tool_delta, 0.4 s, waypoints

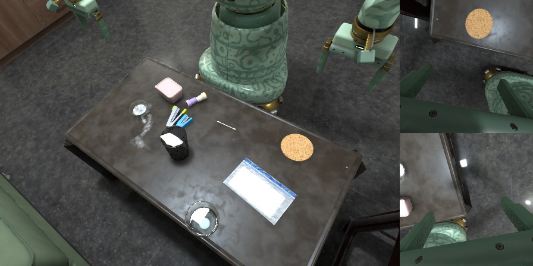R -437 524 789, 0 100 0, -81 0 59, 110. L 305 490 444, 0 100 0, -81 0 59, 110. Camera 744, -10 84 53, 99 11 0

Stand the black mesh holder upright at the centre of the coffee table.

R500500512 L500500511
